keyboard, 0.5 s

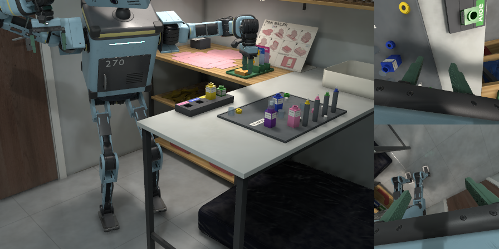R -577 398 1733, 0 100 0, -92 0 -39, 110. L 294 556 1970, 0 100 0, -28 0 96, 53. Base. Camera 736, 0 40 92, 100 0 0

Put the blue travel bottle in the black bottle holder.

B -33 91 -8.8
